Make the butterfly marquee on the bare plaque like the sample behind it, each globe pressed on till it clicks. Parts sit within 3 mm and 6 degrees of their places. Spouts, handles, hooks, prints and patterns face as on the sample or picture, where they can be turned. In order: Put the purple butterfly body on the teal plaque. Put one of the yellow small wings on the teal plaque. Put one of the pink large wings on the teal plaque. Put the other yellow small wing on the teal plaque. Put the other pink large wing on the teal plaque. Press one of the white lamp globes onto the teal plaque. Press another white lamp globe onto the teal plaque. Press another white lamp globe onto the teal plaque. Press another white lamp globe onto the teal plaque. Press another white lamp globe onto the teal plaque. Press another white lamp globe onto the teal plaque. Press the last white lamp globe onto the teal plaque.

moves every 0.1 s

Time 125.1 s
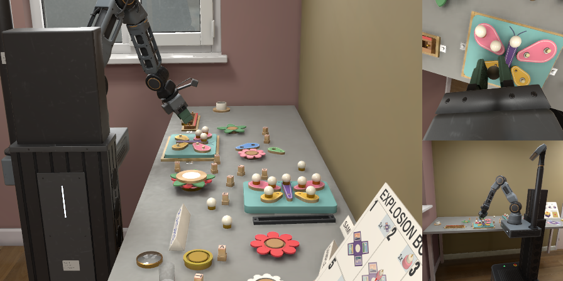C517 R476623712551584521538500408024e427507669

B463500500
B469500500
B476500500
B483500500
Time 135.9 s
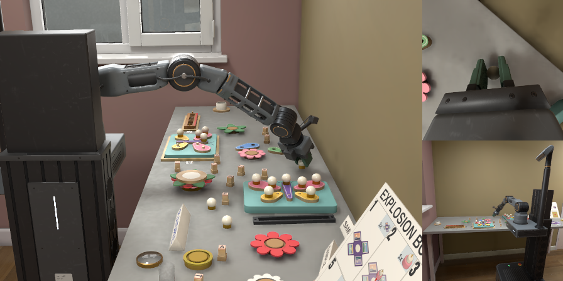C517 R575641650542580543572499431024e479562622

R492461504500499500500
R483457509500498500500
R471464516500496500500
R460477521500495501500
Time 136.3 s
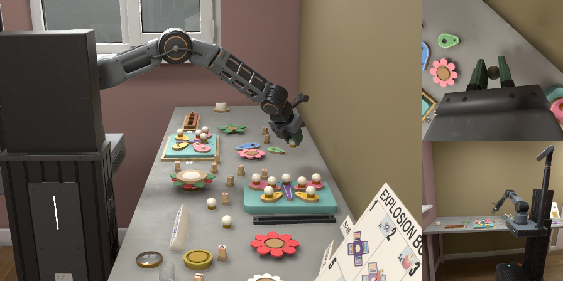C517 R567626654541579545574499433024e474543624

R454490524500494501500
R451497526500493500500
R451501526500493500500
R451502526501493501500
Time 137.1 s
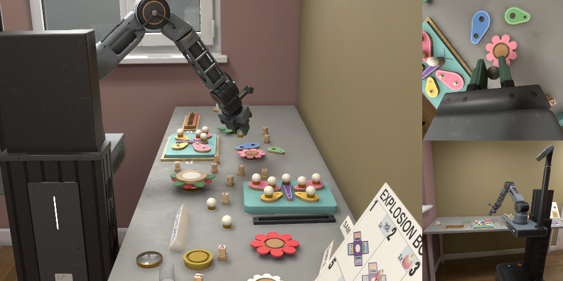C517 R522624678530579553587499451024e456519634

R452502526500493501500
R452501526500493500500
R452501526501493500500
R452502525501494500500
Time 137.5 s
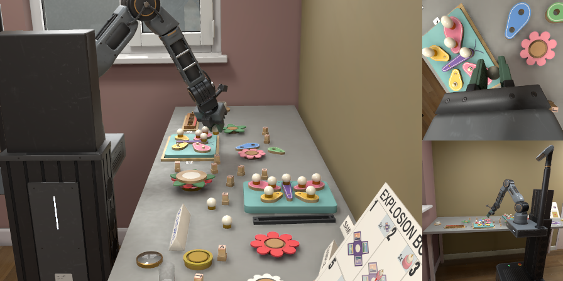C517 R501625690525579556592500460024e448514640

R454505524500494500500
R458508522500495501500
R474514514500497501500
R491517506
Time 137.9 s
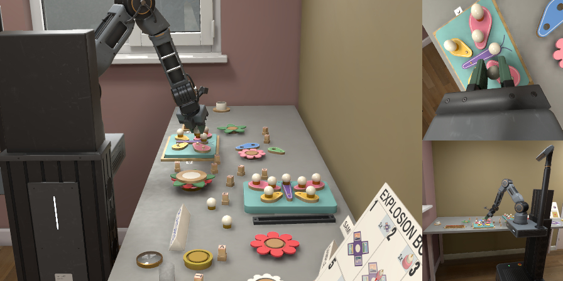C517 R486629698521580557594500465024e443513646

R499512501
hold
hold
hold
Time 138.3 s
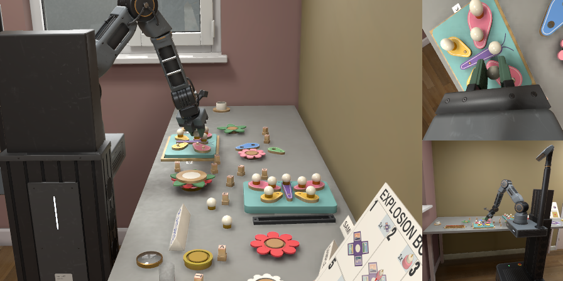C517 R486631698521580557594500466024e445515647

R501502500
R501504501500499499500
R501506501
R500507501
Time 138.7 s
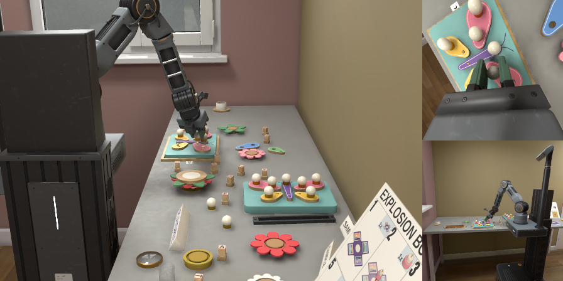C517 R487633698521580557594500466024e446516648

R500507500
R500507500
R500506500
R500507500
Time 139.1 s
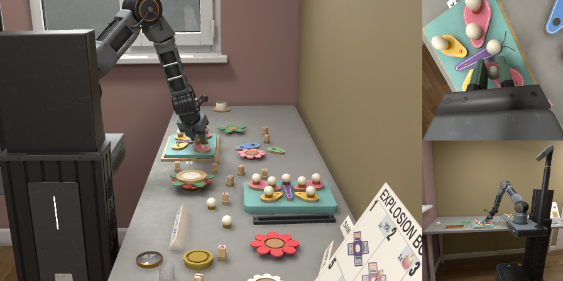C517 R486636698521580557594500466024e448518649

R500508501
R501509501
R501511501
R501512502
R501513502
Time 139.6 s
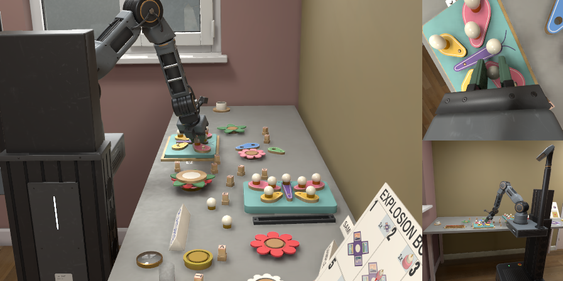C517 R486637698521579557594499466024e449519650

R501514502
R501515502
hold
hold
R501507501
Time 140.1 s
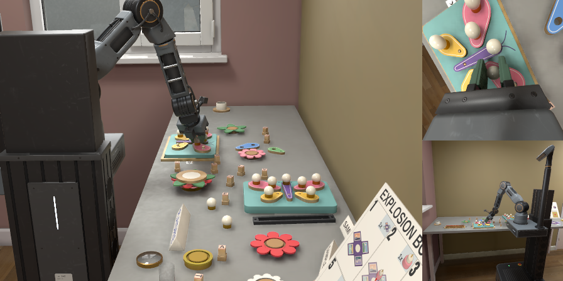C517 R486637698521579558594499466024e449519650

R500499500
R500497500
hold
hold
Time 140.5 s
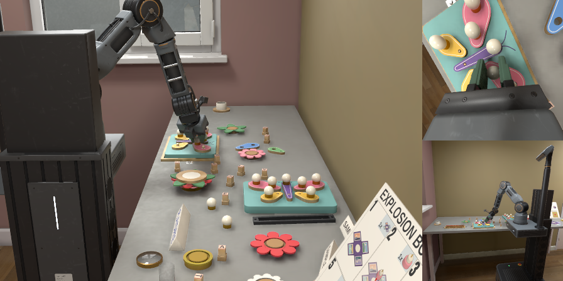C517 R486637698521579557594499466024e448519650

hold
R500500500501500500512
R500501500
hold
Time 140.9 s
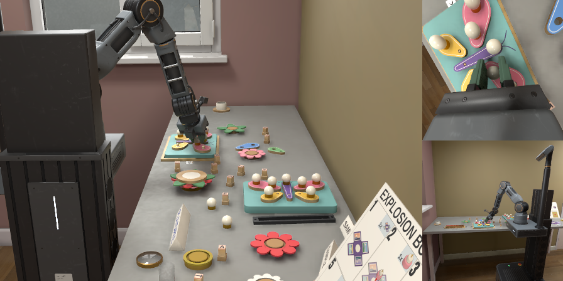C517 R486637698521579558594500466027e449519650

hold
R500501499
hold
hold
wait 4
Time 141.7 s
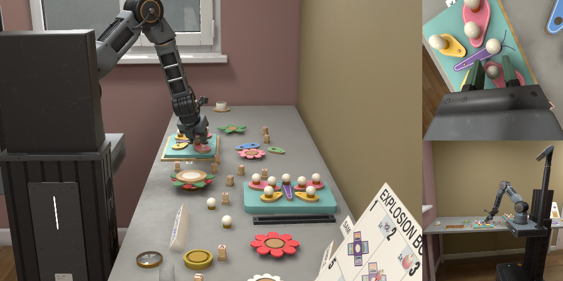C517 R487637698521579558594500466036e449519650

hold
R499488499500500500513
R500476495499501500500
R502473479499504501500
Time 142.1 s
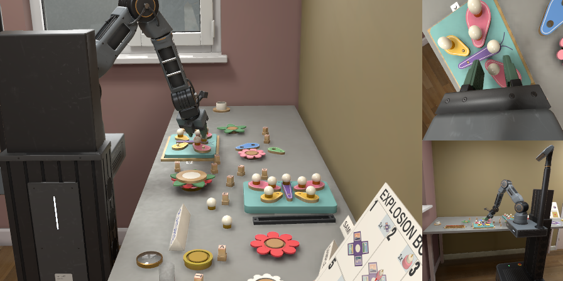C517 R487630696522579557594499465044e446515647

R504478462500507501500
R507487452499509500500
R507496449499511500500
R507500448499512501500
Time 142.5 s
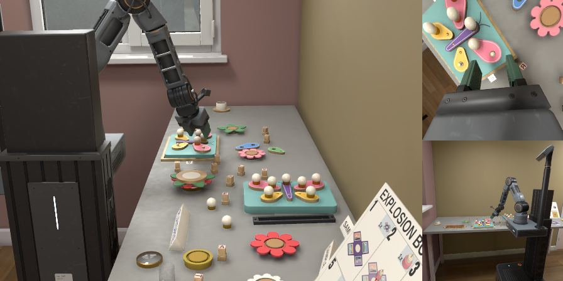C517 R489626675529580552587500451049e442508636

R508501446499512501500
R508502446498512501500
R507503447498513501500
R507502447499513501500
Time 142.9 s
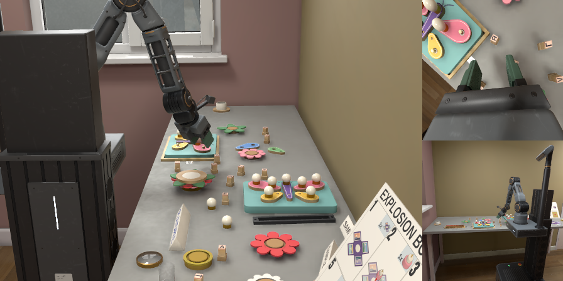C517 R492626654536581546578500438049e442506625

R507502446499513501500
R508502446498514501500
R508502446498514501500
R507502446499513501500
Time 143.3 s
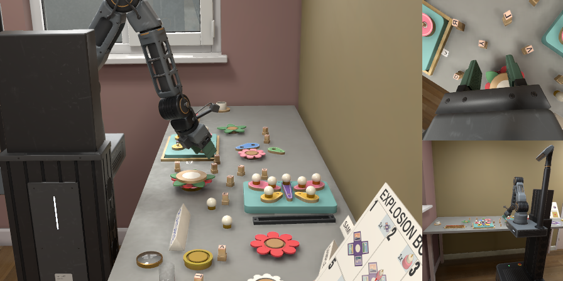C517 R495627627544583535562501422049e442506614

R507502445499513501500
R508502446499512501500
R508503446499512501500
R507506446499512501500
